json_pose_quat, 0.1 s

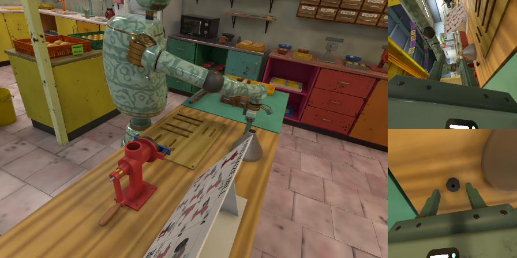R 601 -162 41, 1 0 -100, -42 -91 -1, 56. L 369 158 152, 1 -100 0, 39 0 -92, 34. Base. Camera 224 -1177 622, 7 86 -51, 99 -3 10
{"right": {"position": [0.601, -0.162, 0.041], "rotation": [0.002, -0.977, 0.214, -0.002], "gripper": 0.056}, "left": {"position": [0.369, 0.158, 0.152], "rotation": [0.143, 0.136, 0.693, -0.694], "gripper": 0.034}, "base": [0.000, 0.000, 0.000]}

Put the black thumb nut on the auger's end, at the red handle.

{"right": {"position": [0.601, -0.164, 0.023], "rotation": [0.003, -0.977, 0.212, -0.003]}, "left": {"position": [0.368, 0.158, 0.152]}}
